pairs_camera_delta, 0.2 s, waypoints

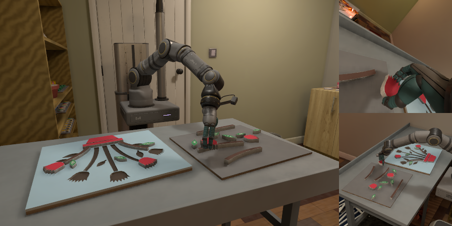R 134 95 694, 2 97 24, -34 23 -91, 49, tips 13 9 104, 18 70 105, 3 71 105. Base. Camera 329, -2 -97 -24

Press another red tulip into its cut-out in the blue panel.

position x=-78 y=+5 z=-23 rotation rx=+0.5 ry=+0.1 rz=-0.1 grip=-2 thumb thumb_x=+0 thumb_y=+2 thumb_z=+0 index index_x=+0 index_y=-1 index_z=+0 middle middle_x=+0 middle_y=-1 middle_z=+0 | base forward=+0 left=-1 turn_left=+0.0
